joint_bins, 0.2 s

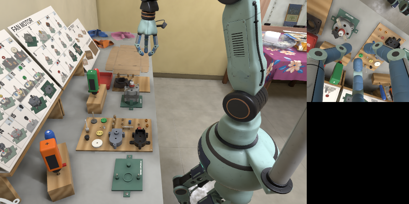R joints 47 11 92 6 72 -138, 323 -330 321, 0 0 -100, 0 100 0, 24, tips 0 -20 147, 17 10 147, -17 10 147. Torso joints 276. Base. Camera 358 528 671, -9 -80 -60, -100 5 8

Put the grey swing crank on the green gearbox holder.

129 127 129 128 128 127 45 128 128 128 128 128 128 128 128 128 128 128 128 128
